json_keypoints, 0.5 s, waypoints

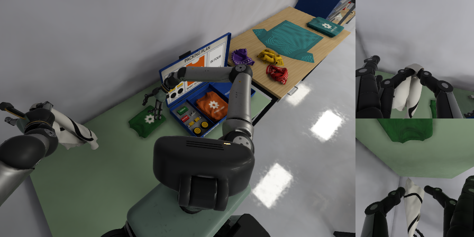R 589 -182 259, 13 79 -61, -99 6 -14, 39, tips 0 -30 145, 23 101 130, 0 28 147, -23 101 131. L 615 221 575, 93 1 -37, 8 -98 16, 0, tips 0 10 145, 23 -78 145, 0 -7 146, -23 -78 145. Base. Camera 54 59 1053, 38 -36 -85, -65 -76 3
{"right": {"points": [573.6, -276.1, 331.6, 618.7, -183.5, 263.2, 559.9, -180.2, 254.7], "thumb": [0.0, -29.6, 144.8], "index": [23.0, 101.3, 130.4], "middle": [0.0, 27.5, 146.7], "ring": [-23.0, 100.9, 130.8]}, "left": {"points": [503.3, 219.2, 619.1, 615.7, 210.9, 576.8, 614.2, 230.6, 573.6], "thumb": [0.0, 9.9, 144.7], "index": [23.0, -78.0, 145.1], "middle": [0.0, -6.9, 145.8], "ring": [-23.0, -77.9, 144.8]}, "base": [0.0, 0.0, 0.000]}

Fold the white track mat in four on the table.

{"right": {"points": [574.0, -275.2, 331.7, 619.2, -182.8, 263.1, 560.4, -179.4, 254.7], "thumb": [0.0, -29.6, 144.9], "index": [23.0, 103.2, 128.6], "middle": [0.0, 27.9, 146.8], "ring": [-23.0, 103.1, 129.3]}, "left": {"points": [503.0, 221.1, 618.0, 615.4, 212.8, 575.7, 613.9, 232.4, 572.4], "thumb": [0.0, 2.8, 141.7], "index": [23.0, -77.8, 145.2], "middle": [0.0, 2.4, 141.6], "ring": [-23.0, -78.0, 144.7]}, "base": [0.1, 0.0, 0.000]}
